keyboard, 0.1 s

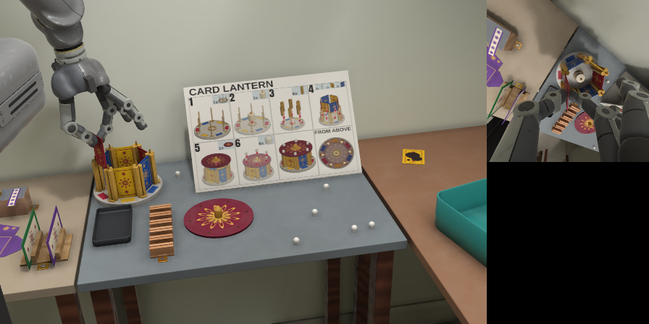R -350 528 1172, 8 99 8, 77 -11 63, 0, tips 0 -11 175, 30 96 176, 0 8 177, -30 95 176. Camera 688, -3 46 89, 100 6 0

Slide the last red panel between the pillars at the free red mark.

> f6
